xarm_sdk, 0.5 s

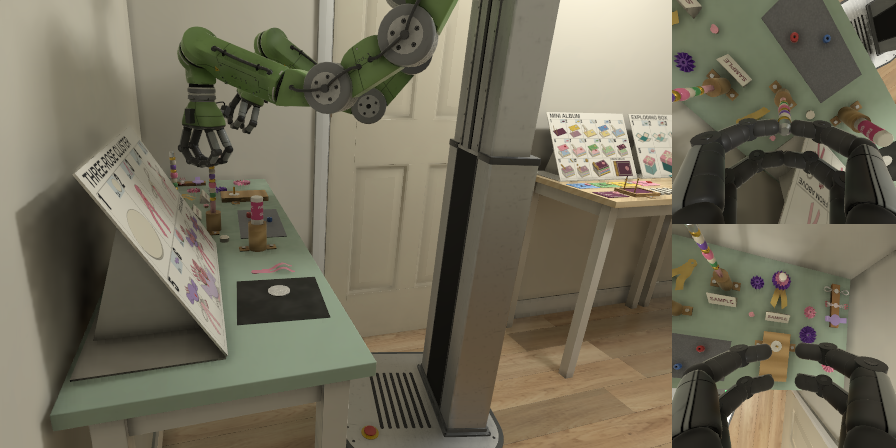R 532 -261 215, 42 -6 -91, 34 -91 22, 22, tips 18 -19 131, 18 19 131, -18 19 131, -18 -19 130. L 561 17 161, 0 1 -100, -87 49 1, 9, tips 18 13 130, 18 -12 130, -18 -6 129, -18 6 129. Base. Camera 336 1015 378, -8 -94 -33, -100 7 4
right.set_servo_cartesian([531.7, -260.9, 215.3, 166.3, -21.0, 25.4])
right.set_gripper_position(150)
right.move_thumb(18.4, -19.1, 130.5)
right.move_index(18.4, 19.1, 131.0)
right.move_middle(-18.4, 18.9, 130.6)
right.move_ring(-18.4, -19.0, 130.5)
left.set_servo_cartesian([560.9, 16.6, 160.6, 179.6, 0.2, -119.2])
left.set_gripper_position(58)
left.move_thumb(18.4, 12.6, 130.2)
left.move_index(18.4, -12.0, 130.2)
left.move_middle(-18.4, -5.7, 129.4)
left.move_ring(-18.4, 6.0, 129.4)
base.move(0.0, 0.0, 0.0)

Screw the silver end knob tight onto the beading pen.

right.set_servo_cartesian([531.5, -261.0, 215.4, 166.3, -21.0, 25.4])
right.move_thumb(18.4, -19.2, 130.6)
right.move_index(18.4, 19.2, 130.9)
right.move_middle(-18.4, 19.0, 131.0)
right.move_ring(-18.4, -18.4, 130.3)
left.set_servo_cartesian([569.6, 0.4, 160.5, 179.9, -0.2, -183.8])
left.set_gripper_position(0)
left.move_thumb(18.4, 6.2, 126.6)
left.move_index(18.4, -1.4, 124.8)
left.move_middle(-18.4, 2.6, 124.0)
left.move_ring(-18.4, -2.1, 124.9)
